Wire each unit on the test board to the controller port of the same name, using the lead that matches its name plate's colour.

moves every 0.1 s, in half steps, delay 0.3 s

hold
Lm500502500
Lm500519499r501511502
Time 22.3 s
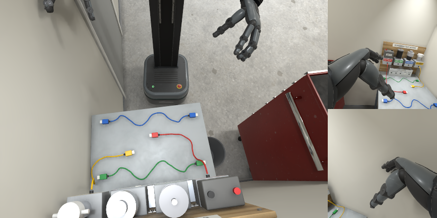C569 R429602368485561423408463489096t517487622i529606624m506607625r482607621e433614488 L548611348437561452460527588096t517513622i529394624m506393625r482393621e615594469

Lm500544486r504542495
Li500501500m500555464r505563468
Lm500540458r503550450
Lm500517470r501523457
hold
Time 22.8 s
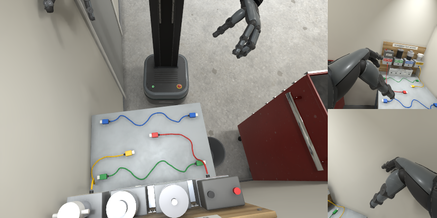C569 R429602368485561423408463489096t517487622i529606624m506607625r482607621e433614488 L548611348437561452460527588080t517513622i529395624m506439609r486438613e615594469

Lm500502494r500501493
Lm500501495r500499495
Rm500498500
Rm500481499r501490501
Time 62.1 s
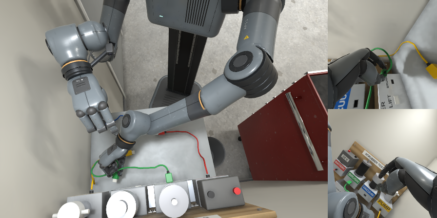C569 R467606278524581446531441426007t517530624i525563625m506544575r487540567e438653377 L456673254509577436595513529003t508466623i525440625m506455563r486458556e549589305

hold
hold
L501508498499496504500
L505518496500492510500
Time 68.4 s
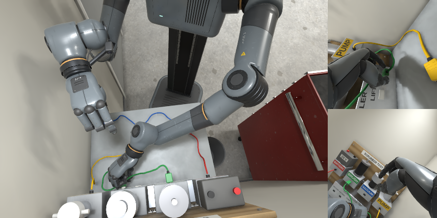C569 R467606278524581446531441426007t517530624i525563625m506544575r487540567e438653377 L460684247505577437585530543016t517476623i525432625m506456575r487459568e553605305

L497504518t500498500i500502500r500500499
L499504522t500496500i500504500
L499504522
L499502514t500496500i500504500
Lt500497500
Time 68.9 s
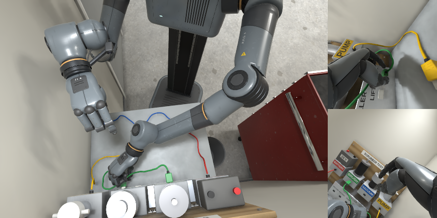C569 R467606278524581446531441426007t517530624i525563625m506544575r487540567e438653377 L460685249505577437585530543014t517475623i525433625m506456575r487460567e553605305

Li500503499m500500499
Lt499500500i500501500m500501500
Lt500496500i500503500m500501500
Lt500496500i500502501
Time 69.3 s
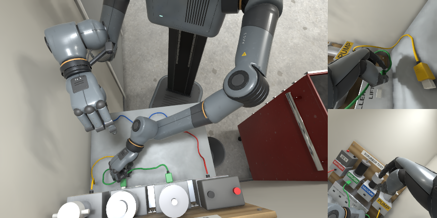C569 R467606278524581446531441426007t517530624i525563625m506544575r487540567e438653377 L460685252505577437585530543008t517471623i525437625m506456575r487460566e553606305

Lt500496500i500504500
Lt500496500m500499500
Lt500496499i500505498m500499499
Lt500492498i499508497m500500497r500500497
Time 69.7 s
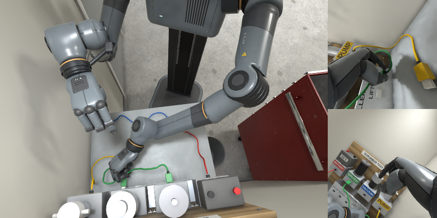C569 R467606278524581446531441426007t517530624i525563625m506544575r487540567e438653377 L460685252505577437585530543003t517467623i525440625m506457575r487460566e553605305

Lt500494498i499506498
L500500497m500500497r500500497
L502500494m500500497r500500497
L504500491m500500497
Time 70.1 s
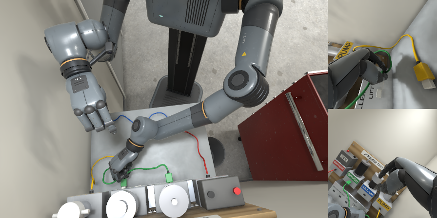C569 R467606278524581446531441426007t517530624i525563625m506544575r487540567e438653377 L460685252505577437585530543000t517465623i524444624m506456573r487460564e553605305

L505500486t501493498i500506498m500500497r500500497
L507498483t501492497i499508497m500500497r500500497
L509498477t501490497i499509497m500500497
L514498471t501489497i499510496m500500497r500499498
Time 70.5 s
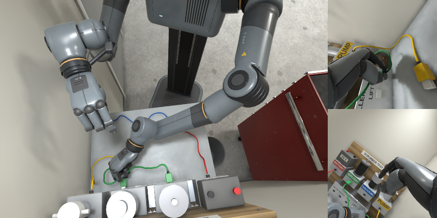C569 R467606279524581446531441426007t517530624i525563625m506544575r487540567e438652377 L460685252504577437585530543000t517464623i524444624m506456569r487460561e554606305

L519500464t501488496i499512495m500500497
R505502494 L522500459t501487496i499513495m500499498r500499499e504496498
R506502492 L524500456r500499499
L526500454m500499499r500499499
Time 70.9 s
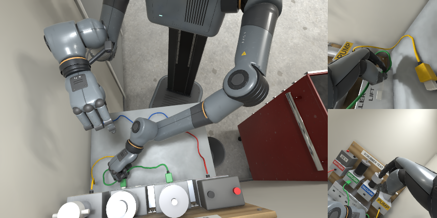C569 R466606279524581446531441426007t517530624i525563625m506544575r487540567e438652377 L459685251503578437586530542000t517463623i524444624m506456565r487459558e554606305

L524502460498494499500
R504504491 L522502459
hold
hold
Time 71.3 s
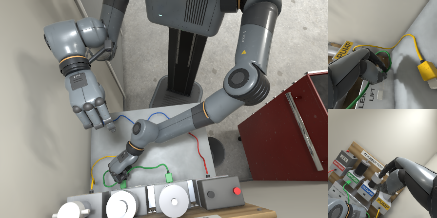C569 R466605280524580446531441426007t517530624i525563625m506544575r487540567e438653376 L460684250502578438586530541000t517463623i524445624m506455564r486458557e554605305

L515502472t502485495i499515494
L510502483t503484494i499515493
L504502491i499516493
L502502497
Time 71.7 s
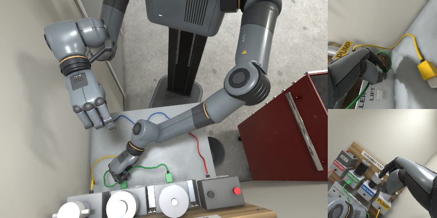C569 R467606279524580446531441426007t517530624i525563625m506544575r487540567e438653376 L460684250503578438586530542000t516463623i524445624m506455563r486458557e554605305

R498500499 L501500498
L501500498
R499500502 L500500503
L497500508
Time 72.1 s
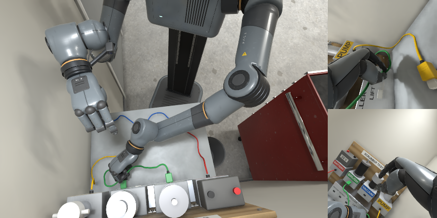C569 R467606278524581446532441426007t517530624i525563625m506544575r487540567e438653376 L460685250504578437585530543000t516462622i524444625m506455563r486458557e554605305

R500500500 L496500509500500500500
hold
hold
hold
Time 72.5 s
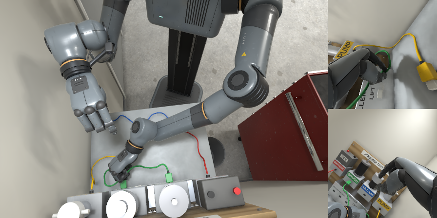C569 R467606278524581446532441426007t517530624i525563625m506544575r487540567e438653376 L460685251505577437585530544000t515462622i524444625m506455563r486458557e553605305

L498500503
R500498503 L500500500t504485495i499516493
L501500498t503490497i499510495m500501503r500500502
R500500500 Lt502501500i500499499m500502507r500502506
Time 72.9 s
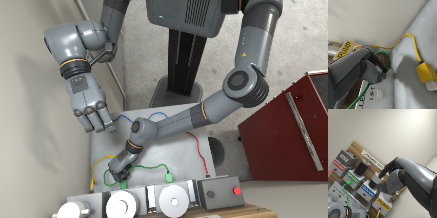C569 R467606278524581446531441426007t517530624i525563625m506544575r487540567e437653376 L460685251505577437585530544000t515461622i524446624m506455563r486458557e553606305

R501500498 L501500498t502508501i501492500m500500507r500503507
Lt502509501i501491501m500500506r500501506
Lt502508502i501491502m500500506r500500507
Lt500503501i500497501m500500504r500499506
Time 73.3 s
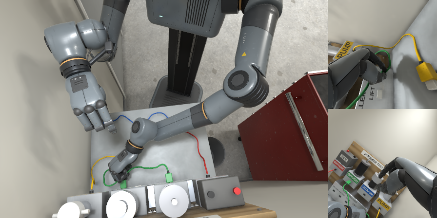C569 R467606278524581446531441426007t517530624i525563625m506544575r487540567e437653376 L460685251504578437585530543000t516464622i524444623m506457569r487460562e553606305

Lr500499505
hold
Li500501500
Lt500499500
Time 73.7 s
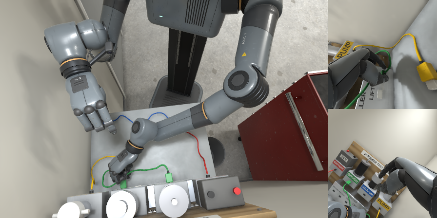C569 R467606278524581446531441426007t517530624i525563625m506544575r487540567e438653376 L460685250504578437585530543008t517471624i525437625m506456575r487459569e554606305

L499500502t500502500i500498500r500501500
L498496506502494501500t500507500i501492500r500500499e490492500
L496490509503488502500t500509500i501490500r500500499
L494484518505482504500r500500499
L494478523506476505500i500497500r500500499
L495476528509470504500
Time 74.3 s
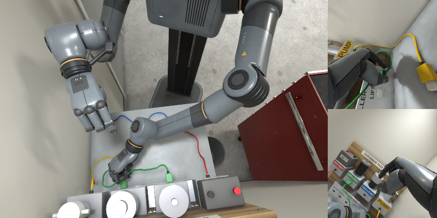C569 R467606278524581446531441426007t517530624i525563625m506544575r487540567e438653376 L460684251506578438583531547017t517476624i526430625m506456575r487460568e552604305

L495478528509468504500r500500499
L496484526506470505500
L495488524506472505500e474500508
L497492518505478504500e480498508
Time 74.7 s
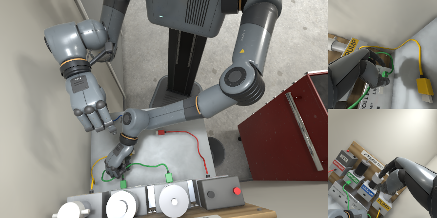C569 R467606278524581446531441426007t517530624i525563625m506544575r487540567e438653376 L459679257515582445569530565021t517479624i526427625m506456575r487460567e549603306

L498494513503486502500
L500496507502492501500
hold
hold
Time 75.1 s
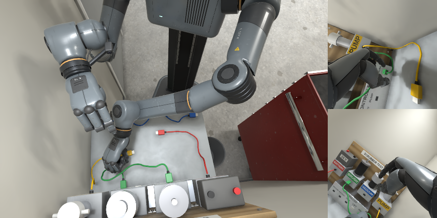C569 R467606278524581446531441426007t517530624i525563625m506544575r487540567e438653376 L459677261521585452557530577022t517480624i526427625m506456575r487460567e545603307

hold
L500500497502496501500
L497502493504484505500
L495506489507468510500e471512516
L494510491511454513500e454516526
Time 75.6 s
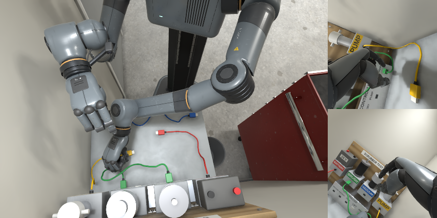C569 R467606278524581446531441426007t517530624i525563625m506544575r487540567e438653376 L459677262522585452555529578022t517480624i526427625m506456575r487460567e544604308

L496514499514442515500e445522535
L501520516517434517500e439526540
L505524531518432516500e440526545
L508526543519434511500e444524551
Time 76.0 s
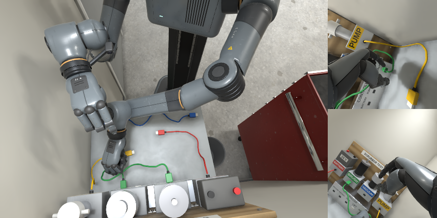C569 R467606278524581446531441426007t517530624i525563625m506544575r487540567e438653376 L458679260526590465529527592022t517480624i526427625m506456575r487460567e535608313

R502500501 L510526551520442507500e450520548
L510522551516454505500e465518539
L508516540513468502500e475510528
L504508522507482500500
